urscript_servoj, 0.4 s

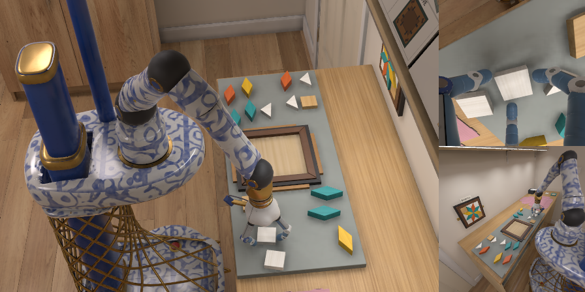R joints 61 36 20 114 -16 32 -66, 374 -283 840, 5 3 -100, 81 58 6, 63, tips 0 -39 142, 34 20 141, -34 20 142. Torso joints 529. Base. Camera 283 -1316 2230, 0 70 -71, 100 -6 -7
servoj([1.0608, 0.6260, 0.3554, 1.9976, -0.2820, 0.5507, -1.1539])
rq_move(142)
set_thumb([0.000, -0.039, 0.142])
set_index([0.034, 0.020, 0.141])
set_middle([-0.034, 0.020, 0.142])
set_torso([0.529])
set_base([0.000, 0.000, 0.0000])

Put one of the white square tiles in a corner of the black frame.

servoj([1.0502, 0.6479, 0.3429, 1.9972, -0.2920, 0.5265, -1.1463])
set_thumb([0.000, -0.040, 0.142])
